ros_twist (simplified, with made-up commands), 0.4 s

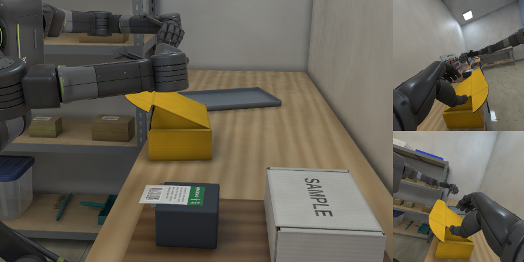R 456 -201 1062, -31 69 -66, 21 72 66, 51, tips 15 14 124, 21 80 125, 4 80 125, -13 81 121, -28 83 110. L 426 190 1063, -20 -72 -66, -32 68 -66, 51, tips 15 -14 124, 21 -80 125, 4 -80 125, -12 -80 122, -27 -83 109. Base. Camera 590 -1313 1302, -3 95 -32, 100 3 1

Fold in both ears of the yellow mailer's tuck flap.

right_twist: {linear: {x: -0.076, y: 0.079, z: -0.102}, angular: {x: 0.02, y: -0.27, z: 0.00}}
right_gripper: {position: 0.061}
right_thumb: {thumb_x: 0.000, thumb_y: -0.003, thumb_z: 0.000}
right_index: {index_x: 0.000, index_y: 0.003, index_z: 0.000}
right_middle: {middle_x: 0.000, middle_y: 0.003, middle_z: 0.000}
right_ring: {ring_x: 0.000, ring_y: 0.003, ring_z: 0.000}
right_little: {little_x: 0.000, little_y: 0.004, little_z: 0.000}
left_twist: {linear: {x: -0.063, y: -0.090, z: -0.102}, angular: {x: 0.02, y: -0.26, z: -0.01}}
left_gripper: {position: 0.061}
left_thumb: {thumb_x: 0.000, thumb_y: 0.003, thumb_z: 0.000}
left_index: {index_x: 0.000, index_y: -0.003, index_z: 0.000}
left_middle: {middle_x: 0.000, middle_y: -0.003, middle_z: 0.000}
left_ring: {ring_x: 0.000, ring_y: -0.003, ring_z: 0.000}
left_little: {little_x: 0.000, little_y: -0.003, little_z: 0.000}
cmd_vel: {linear: {x: 0.000, y: 0.000}, angular: {z: 0.000}}
